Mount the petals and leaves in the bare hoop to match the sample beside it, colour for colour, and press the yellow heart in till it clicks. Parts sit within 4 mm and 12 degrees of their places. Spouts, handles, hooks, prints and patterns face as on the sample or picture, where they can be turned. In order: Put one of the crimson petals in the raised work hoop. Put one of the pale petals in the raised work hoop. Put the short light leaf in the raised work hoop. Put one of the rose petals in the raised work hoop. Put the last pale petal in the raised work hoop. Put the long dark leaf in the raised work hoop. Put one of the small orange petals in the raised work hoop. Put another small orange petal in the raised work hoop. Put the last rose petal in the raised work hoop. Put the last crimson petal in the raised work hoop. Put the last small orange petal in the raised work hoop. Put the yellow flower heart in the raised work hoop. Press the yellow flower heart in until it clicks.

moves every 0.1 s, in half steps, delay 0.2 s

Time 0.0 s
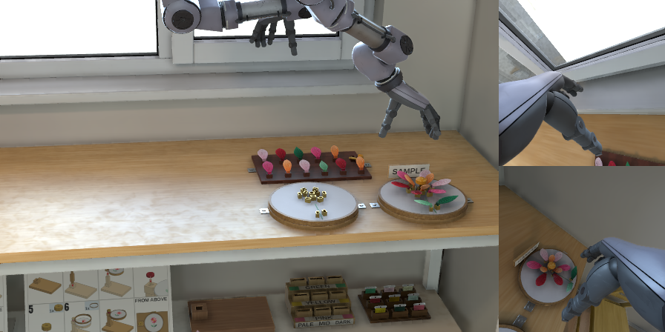C525 R597686705500600500599500514096t515488623i526605624m505606625r484606622l460602603e529585654 L524663803507600505561500421096t515512623i526395624m505394625r484394622l460398603e460626752

hold
R505504493500502500500
R512508480500504498500
R521518455501508496500
R534526433500512492500
R538534412498516491500
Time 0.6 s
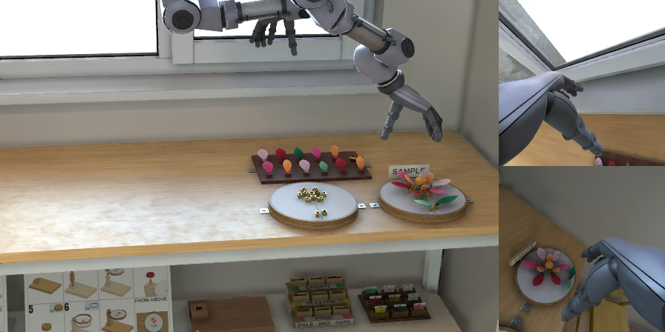C525 R598687703501600500599499512096t515488623i526605624m505606625r484606622l460602603e528587653 L524663803507600505561500421096t515512623i526395624m505394625r484394622l460398603e460626752

R538534403498518489500
R533530407498516489500e468566455
R525522417498512491500
R515520425495510493500
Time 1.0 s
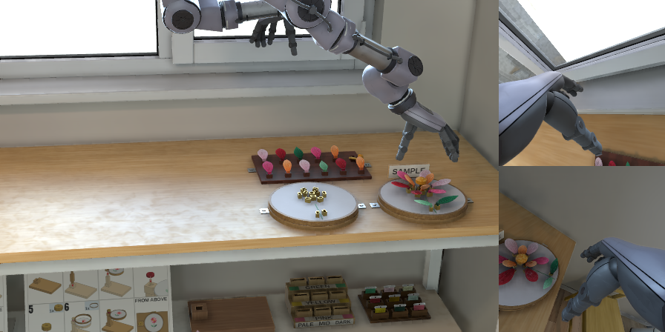C525 R606693685507600499600493501096t515488623i526605624m505606625r484606622l460602603e527595646 L524663803507600505561500421096t515512623i526395624m505394625r484394622l460398603e460626752

R515518424496510491500
R516518411496512489500
R510520398494512489500
R506514399493510486500
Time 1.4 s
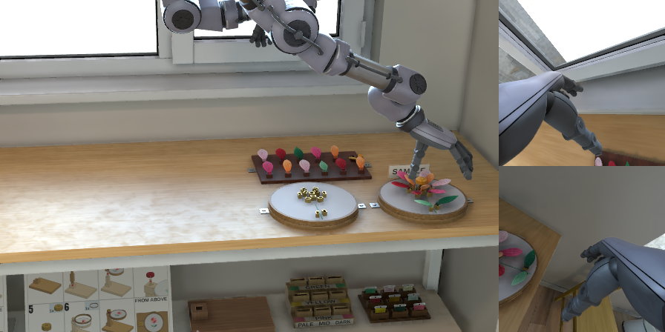C525 R610697669512599495599487494096t515488623i526605624m505606625r484606622l460602603e521605638 L524662803507600505561500421096t515512623i526395624m505394625r484394622l460398603e460626752

R503510403493510486500
R494506407492508488500
R492502415492508488500
R488498418492506488500
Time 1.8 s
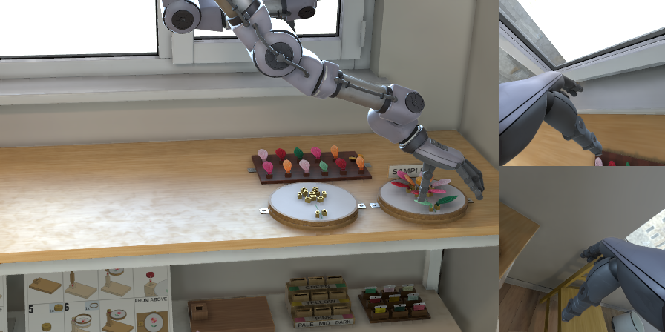C525 R611700648520597490597479487096t515488623i526605624m505606625r484606622l460602603e513614629 L524663803507600505561500421096t515512623i526395624m505394625r484394622l460398603e460626752

R484494427492504488500
R481490433492504488500
R477488440493504486500
R476484446494502487500
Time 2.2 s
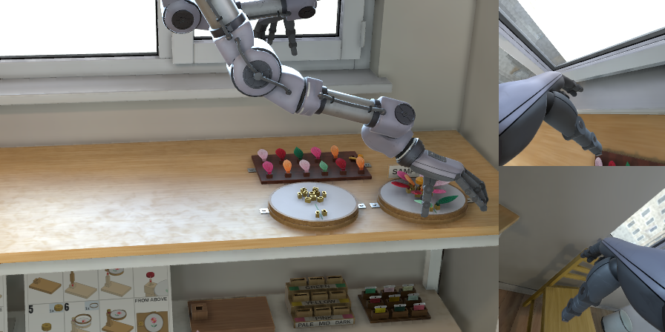C525 R608699632528595484594470485096t515488623i526605624m505606625r484606622l460602603e504621620 L524663803507600505561500421096t515512623i526395624m505394625r484394622l460398603e460626752

R472480456494500489500
R471476462494500489500
R465474469494500489500
R464474476496498489500
